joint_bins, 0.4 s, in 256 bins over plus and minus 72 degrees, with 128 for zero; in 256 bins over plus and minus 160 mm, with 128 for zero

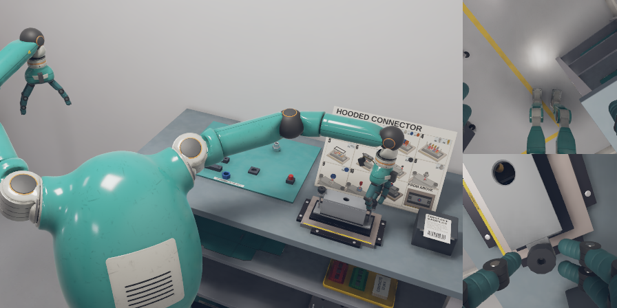R joints 143 118 60 51 79 94 107, -206 -743 121, 0 1 -100, 32 -95 -1, 34, tips 0 -26 145, 12 25 147, -12 25 146. L joints 129 45 -75 64 -72 108 -40, 552 98 274, 0 0 -100, 0 -100 0, 126, tips 0 75 145, 12 -74 147, -12 -74 147. Torso joints 435. Base. Camera -999 208 1031, 73 -40 -55, -46 -89 4

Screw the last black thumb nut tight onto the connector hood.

125 129 131 126 128 128 44 69 128 128 128 128 128 128 128 128 128 128 128 128 128 128 128 128 255 128 128 128 128 128 128 128 128 128 128 128 128 128
